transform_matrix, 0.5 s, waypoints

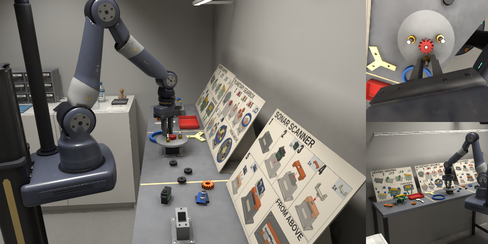R 409 65 81, -1 0 -100, -88 -47 1, 23. Base. Camera 71 -1026 529, 33 88 -33, 94 -35 -1
matrix: 0.474 -0.880 -0.010 0.409 -0.880 -0.474 -0.003 0.065 -0.002 0.011 -1.000 0.081; gripper: 0.023
base: 0.000 0.000 0.000

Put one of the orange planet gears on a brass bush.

matrix: 0.482 -0.876 -0.008 0.405 -0.876 -0.482 -0.004 0.038 -0.001 0.009 -1.000 0.131; gripper: 0.055
